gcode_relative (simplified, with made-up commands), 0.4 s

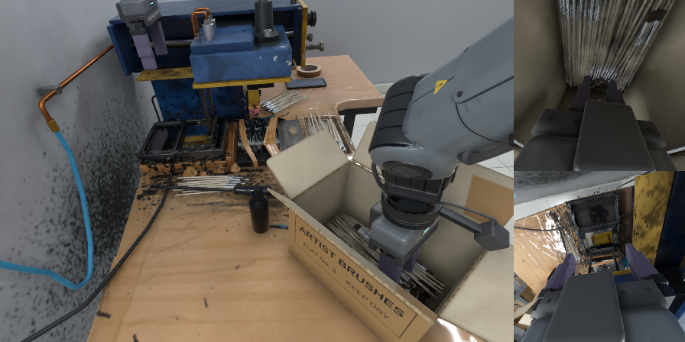R 621 -159 275, 0 0 -100, 0 -100 0, 94. L 181 296 59, -9 12 -99, -80 -60 0, 33. Camera 380 520 474, 3 -76 -65, -100 2 -7

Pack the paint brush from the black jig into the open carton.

T2 G91 G1 X-0.9 Y0.6 Z87.5 A-2.8 B-1.8 C0.1 S80.8
